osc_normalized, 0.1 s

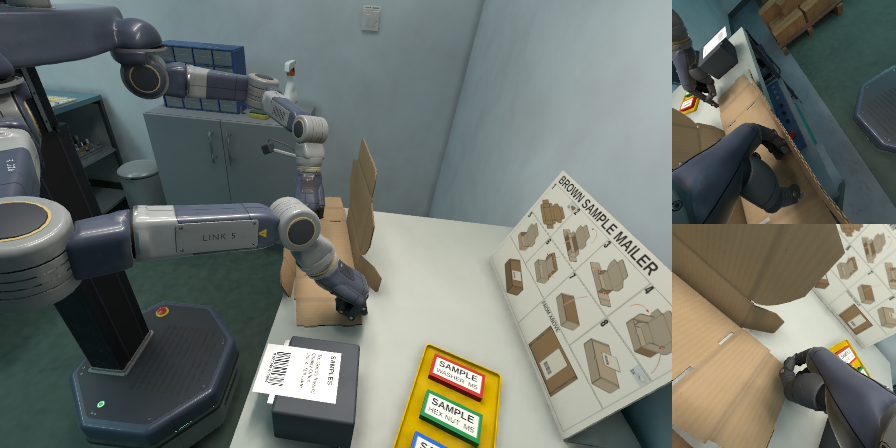R 623 -216 820, -14 -3 -99, 97 21 -14, 0, tips 32 81 90, 21 104 125, 5 40 64, -10 38 59, -21 38 54. L 508 69 828, -2 27 -96, -9 96 27, 44, tips 15 -18 124, 23 -77 125, 6 -76 125, -10 -40 66, -21 -39 59. Base. Camera 625 -649 1319, -3 83 -56, 99 8 6

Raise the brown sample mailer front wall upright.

[-0.064, -0.025, 0.001, -0.002, 0.014, -0.001, 1.00, 0.000, 0.000, 0.000, -0.002, 0.011, -0.003, 0.000, 0.000, 0.000, 0.000, 0.000, 0.000, 0.000, 0.000, 0.000, -0.014, 0.007, 0.005, 0.000, 0.000, 0.000, 0.09, 0.000, 0.000, 0.000, 0.000, 0.000, 0.000, 0.000, 0.000, 0.000, 0.000, 0.000, 0.000, 0.000, 0.000, 0.000, 0.000, 0.000, 0.000]
